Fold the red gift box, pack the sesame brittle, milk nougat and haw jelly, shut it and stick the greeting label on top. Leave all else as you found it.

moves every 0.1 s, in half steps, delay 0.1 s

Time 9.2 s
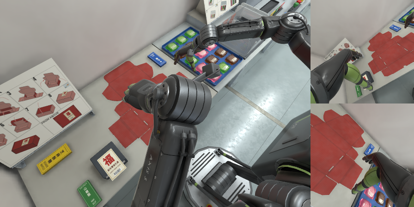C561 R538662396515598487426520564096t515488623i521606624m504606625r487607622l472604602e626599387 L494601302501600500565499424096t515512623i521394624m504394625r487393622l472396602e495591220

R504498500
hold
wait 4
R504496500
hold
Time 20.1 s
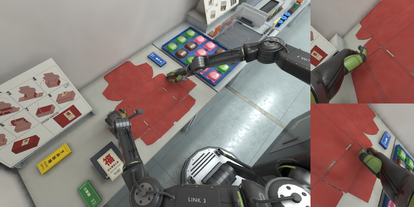C561 R538703396515598486426520564043t556591568i527643597m504655601r482647596l461624585e621622382 L451702331500600501563501422000t553411572i521401625m504399625r488399622l472401605e495627247

Rm503496505 Lm501505501
Rm502495505 Lm501505501
Rm501498501 Lm501505501
R509504488t501500500m501503496 L512504495m501505501
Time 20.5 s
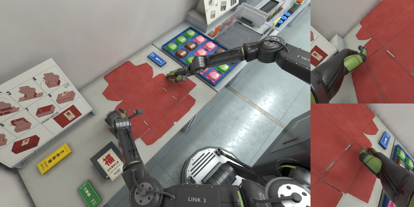C561 R538703396514598487426519565042t555591568i527643597m505653602r482647596l461624585e621621382 L450701331499600501563501422000t553411572i521401625m504400625r488399622l472401605e495627247

R513504475m500501497 L528504491m500505501
R522502463t500499500m500499501 L543504482
R534500460t499500500m500494506 L551504470m500503500
R544498462m500491510 L552504464m500502500
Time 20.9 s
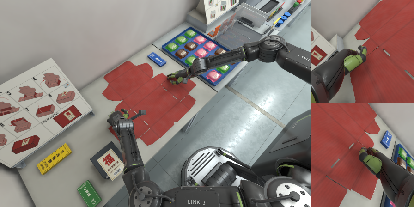C561 R540704392514598486426520564044t555591568i527643596m505656597r482647596l461624585e622621383 L454701330499600501563502422000t553411572i521401625m504401626r488399622l472401605e495627243

R548500464i500500501m500491511 L554504462m500501499e500492462
R550502462m500495508 L554504462m500499500
R550504462t501500500m501494507e529494511 L552504462m500498500
R550504462m502493508 L552504464i502503501m500497500
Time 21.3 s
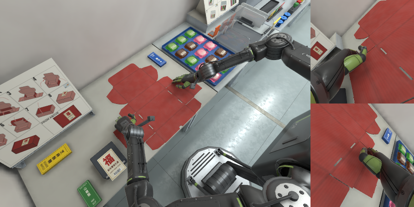C561 R549703384514598487426519565043t555591568i527644597m503654601r482647596l461624585e630620387 L464702322499600501563502422000t553411572i520399625m504401625r488399622l472401605e495625233

R550502462t500500499m503492509 L552504462i502504502
R552504462t499500500m503492508 L552502462i502505502m500501501
R552504462m504493507 L554502462i502508502m500503502
R550506462498498496500m504497502 L552504464i503500500m500502501
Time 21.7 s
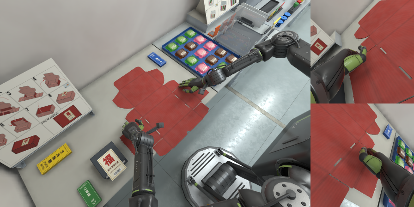C561 R558703377514598487426519565042t555591568i527643597m504653603r482647596l461624585e637619389 L474702315499600501563502422000t553411572i521398625m504398625r488399622l472401605e497624225

R548506462e522498505 L550504466i503495498m500502500
R542504468t502500500m504498501 L545504470i502492497m500502498
R533502476t501500500m504497503 L539504476i502492497m500504498
R525502481m503496505 L529504483498500498500i501498499m500505499
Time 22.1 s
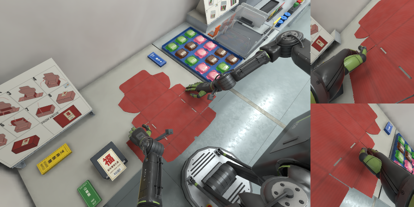C561 R567703370514598487426519565043t555591568i527643597m505654601r482647596l461624585e643620390 L483702308499600501563502422000t553411572i522395624m504399625r488399622l472401605e498623218

Rm503495506 L516502493498500498500i500504500m501506500
Rt499500500m502494508 Li500508502m501506502
Lm501505504
Rm502493508 Li500505501m500504504
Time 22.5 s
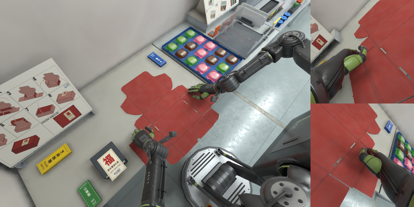C561 R570703368514598487426519565043t555591568i527643597m505654601r482647596l461624585e645620390 L486702306499600501564501423000t553411572i521396623m504403624r488399622l472401605e499623216

R506504494t501500500m502493508 L510504496i500501500m500501501l500499500
R510504492496498498500m502495505 L512506493i500497499m500499498l500499500
R507494488498496502500t500500499m502498502 L506484492498504496500t502501501i500494499m501497498r500498500l500498499
R497472486504492508500t499500500m502505494 L492442496498508494500t503503501i500495500m501496499r500495500l500497498
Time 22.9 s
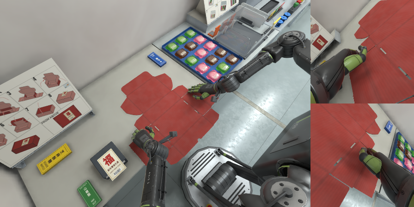C561 R570703367514598487426519565043t555591568i527643597m504654602r482647596l461624585e645620390 L486701305499600501563502423000t553411572i521399624m503402625r488399622l472401605e499623216

R489472477507486514500m502506493 L480420503501506488500t513515512i500493499m500491500r500494500l500495497
R486492467509478518500m500506492 L480432505505498478500t516550538i500497499
R486514455509474518500m499501498 L482454507508492468500t488579548i500501500m500496500
R484520451509474520500t502500500m498497503e494528492 L486470507508490466500t466570538
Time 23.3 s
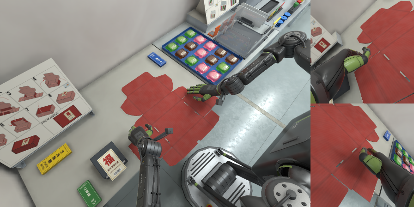C561 R568700363505600493418508557044t554591568i527643597m506657598r482647596l461624584e647621390 L484689306509600502561496421019t567428588i521392623m504394625r488393622l473399604e498616213

R486520451509474520500t501500500m499497504 L488476507508488466500t457551515i500499500m500500501
R486520453507474520500 L490480506508486468500t468526501
R486520453507472520500t499500500 L492482506508486468500t485516497
R486518453509474520500 L492484506508488468500t489508498m500501500
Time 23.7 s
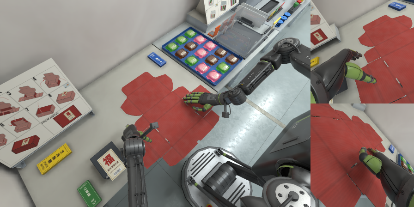C561 R563704352491600500408492539043t555591568i527643597m505654601r482647596l461624584e646628387 L481684308533594510566485426095t528504625i521395624m504393625r488393622l471396602e498614213

R486520453509474520500 L492486506508488466500t493504499
R484524455509474520500 L492488506508486466500l500501501
R480534463507476522500t501500500e499544478 L492486506508486468500t497500500l500501501e495502512
R473546473505480524500e501550472 L492486506506488468500l500499500
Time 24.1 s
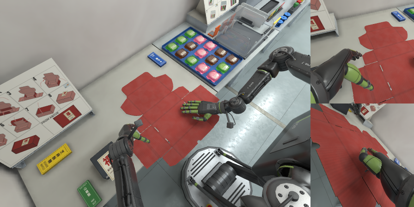C561 R559709342476597504405476519042t555591568i527643597m505654602r482647596l461624584e646637384 L479680309554582519567472432096t516512623i521394624m504394625r488393622l472396602e497615215

R479548485503486520500t500500499e505550470 L492486506508488468500
R488542493501494514500t499500500 L494486506508486468500
R496528500503498512500i500500499m500499501 L494486506508486468500l500499500
R500520504509500512500i501500499m500496504r500501499 L494488506508488466500
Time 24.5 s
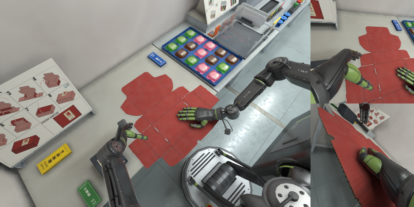C561 R553718338461592503408461507044t555591568i526645595m504656599r482647595l461624584e647647378 L478677311570566529565459436096t515512623i521394624m504394625r488393622l472396602e497617217

R498516508515500513500t505500501i502500499r500503496 L492490506508488466500
R495516512521502515500t503501503i503496503m502494506r500505493l500499501 L492490506508488468500
R495516514523502519500t500501504i503494507m502491509r500502496l499498502e501526476 L494490504505490476500
R493514514525502519500t501500505i501492510m502489512r500498503l498497503e497524478
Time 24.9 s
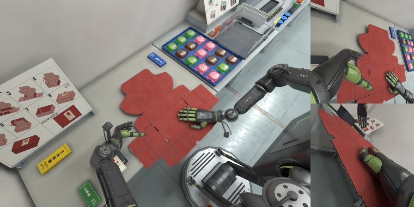C561 R551719340450586512414449503043t556592568i527645593m504656599r482650591l461624584e650653373 L476674313580545539559447440096t515512623i521394624m504394625r488393622l472396602e497620221

R491516516525502517500t504498505i500495507l497496503
R491516518525504517500t506497505i499495507m501493509l498498502 L502498500500500500500
R491516520527504517500
R489516520527504517500
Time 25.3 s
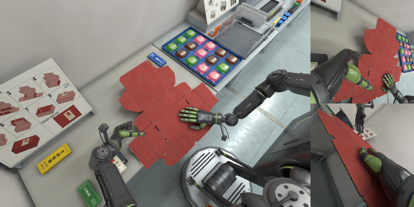C561 R549719342435572525425435493040t559593571i528643598m505652603r482648594l459621587e650658369 L476673313582540541558445440096t515512623i521394624m504394625r488393622l472396602e497621221

R489516520525504515500
R489514520521504513500
R491514518518504507500
hold
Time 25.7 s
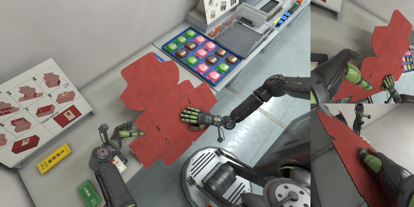C561 R547718344425556535436425482040t560593572i527642599m504652604r482648594l459621587e648662365 L476673313582540541558445440096t515512623i521394624m504394625r488393622l472396602e497621221

hold
hold
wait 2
L498502506
L496502506
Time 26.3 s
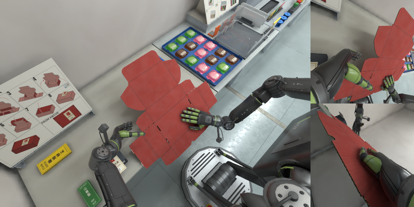C561 R546718344423553536438424480040t559593572i527642599m504652604r482648594l458621587e647662364 L476673313582540541558445440096t515512623i521394624m504394625r488393622l472396602e497621221

hold
hold
L506500506
L531494523
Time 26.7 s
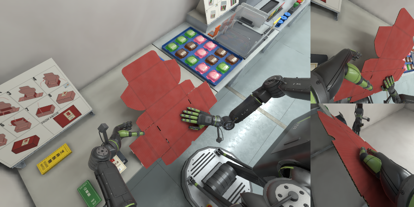C561 R546718344423553536438424480040t559593572i527642599m504652604r482648594l458621587e647662364 L476673313582540541558445440096t515512623i521394624m504394625r488393622l472396602e496621222

L556486537498500500500
L561468519496502498500
L557452491496502494500
L559448485496500496500
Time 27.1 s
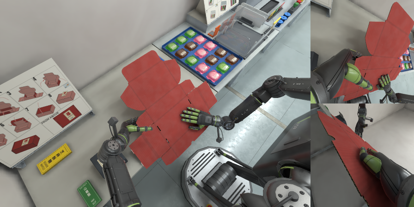C561 R546718344423553536438424480040t559593572i527642599m504652604r482648594l458621587e647662364 L485670317582541540557444441096t515512623i521393624m504394625r488393622l472395602e497619219

L566452495494498498500i500503501
L571462515496496500500
L571474533496494502500i500505502
R495516514502506492500 L562488549494494504500e491494518
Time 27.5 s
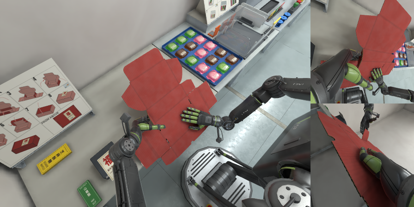C561 R546718344423552536439424479040t559592572i527642599m504652604r482648594l458621587e647662364 L499660316581541541558441444096t515512623i521392623m504394625r488393622l472395602e498613212

L551500558494492506500i500504502e484498539
L537512562494490506500e484508545
L520518551496490504500
R495514516 L498504510500498500500i500499500
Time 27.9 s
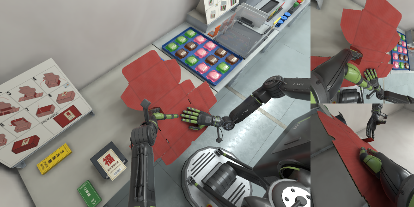C561 R546718344423553536438424480040t559593572i527642599m504652604r482648594l458621587e647662364 L511660327577546544564441450096t515512623i521397625m504394625r488393622l472395602e496613218

L478490467502506496500i500498499
L449496444504508496500i500498499m500499500
L427512444504506496500i500498499
L421538474506506496500
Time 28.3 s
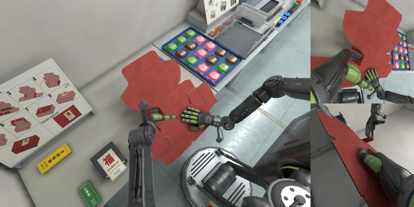C561 R547718344423553536438424480040t559593572i527642599m504652604r482648594l458621587e647662364 L506660323578545544562441449096t515512623i521398625m504394625r488393622l472395602e497613215

L430558509510506496500
L452568534510504496500
L478564547510500498500
L516544553506494500500
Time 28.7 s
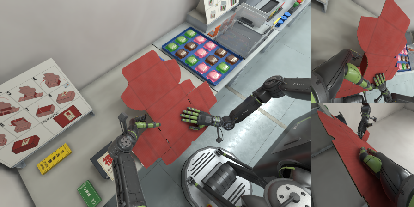C561 R546718344423553536438424480040t559593572i527642599m504652604r482648594l458621587e647662364 L492670322581539543558443442096t515512623i521399626m504393625r488393622l472395602e497619220

L542520550502492500500e497506520
L535504530500494502500
Rt503498496i500505493m500506493r500498502l502502498 L514502511
Rt508497494 Li501496499
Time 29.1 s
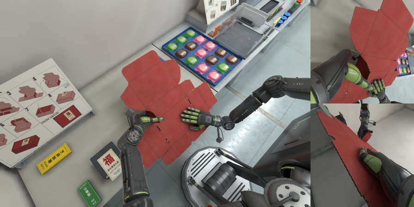C561 R547718344423553536438424480039t559593572i527642599m504652605r482648594l458621587e647662364 L497676331579538547561445443096t517514622i520398625m504393625r488393622l472395602e496623225

R495514514t512496494i499505493m501505493r500498502 Lt498497501i501495498
Rt516494497i499501498m501505492r500498502l501501499 Lt497496501
Rt512494503i500498502m501505492r500497504
Rt505494509i500497504m500505492r500495506 L502502502502502502500t497496501
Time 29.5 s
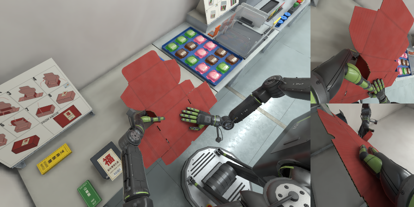C561 R546719345424554537437425480045t566592564i526647592m505656599r482647595l460623584e647662364 L497676331579538548561445443096t517514622i521396625m504393625r488393622l472395602e496622225

R502510506500504492500 L504506498504506510500t497496501
R504514506495504486500t503496506i501497504m499498502r500498502l499499501 L508510494505512520500i501495498
R504516508495504484500i501496505r501498502 L510512490505516524500t496495501
R504516508495504484500t503496504i502494507r502497503 L512514491505516526500
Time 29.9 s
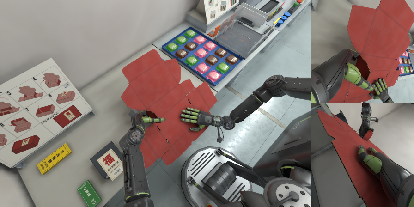C561 R547719344426558535434427483047t568590569i526645595m505658597r482646596l461624584e648661365 L498677330578543545563451439096t516513623i521395624m504393625r488393622l472395602e496623224

R504518506493504484500i502492509m500503496r502494506l500498502e500494508 L514512493507516526500
R506520506491504482500i502491510m500505492r503493508l500497503 L514512491507516526500t497497501
R508520504489504475500t504498502i502489511m500505492r503491510l500496505 L514518493511512525500
R510522504487504471500 L514524497517508523500i500502501
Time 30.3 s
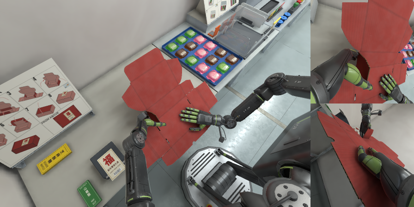C561 R548719342431566530429430488048t568589570i527645595m504658596r482647595l460624584e650660367 L499680328573556539564466431096t515511623i521391623m504393625r488393622l472395602e497622222

R510524502485504471500 L514528501521506521500t498498500i500504501
R512524501483504469500 L512532503521504521500i501505502
R514526499482504467500 L512532501521502521500t499500500i502507503
R514526499481502469500e485480517 L512532501523502521500t501501500i502507503
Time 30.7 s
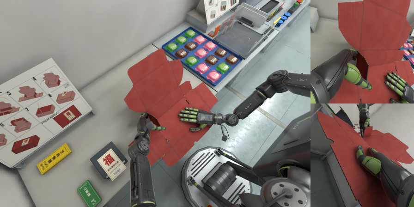C561 R550719341440577522421439496048t570589570i527644596m504659595r482646596l460623585e652658369 L499686327565561546565486426096t513510623i519389622m504393625r488393622l472395602e499627219

R514526499482502467500 L514532501523504521500t502502500i503510504
R516526497484502467500 L516534499521504521500t503501500i503510504
R518526495482500467500 L516536499521502521500i503510504
R518526493482500467500 L516538497521502519500
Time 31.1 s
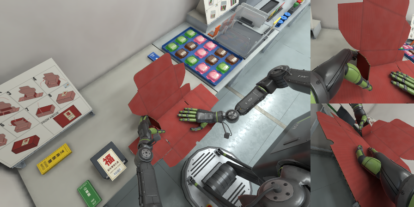C561 R552719339452587511413451504048t571588570i527644596m504659595r482646596l460623585e651653373 L499693327555562556565509425096t514512623i520391623m504393625r488393622l472395602e506639215

R518526495489500473500 L514526497513502513500t502500500i503510503
R514528499497500482500t502503493i500499501m500497504r500499502l500500499 Lt502499500i502509503
Rr501498502l500502497
Ri501497504r501496505l500502497
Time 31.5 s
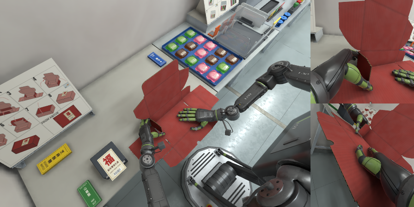C561 R553719337461592502408461508047t572589568i526645595m504658596r482647595l460623585e650650376 L499697327550560562564523427096t515512623i522396625m504393625r488393622l472395602e516650213

Rt500501497i501492509m500501499r502495506l501499501 Li501506502
Rt501501498i502488513m500502497r503491510l501496504
Rt501501497i502487514m500503495r503490511l501494507 Li501506502
Lt500499500i500506502
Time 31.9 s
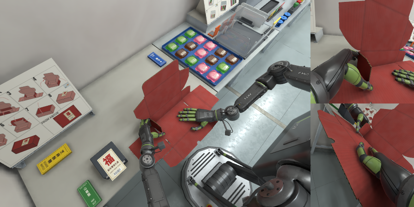C561 R554719338461592502408461507045t573593560i527647593m504659595r482648593l460625582e650650376 L499697327549560562564523427096t516513623i522395624m504393625r488393622l472395602e516650213

Rt500501498i500494507m500497504r500494507l499497504 Lt500498500i500505502
Rt500501498i499492509r500492509l499496505 Lt500497501
Ri499489512r500489512
Rt500499501i500487514m500501499r501488513l500495506 L512502503t501496501
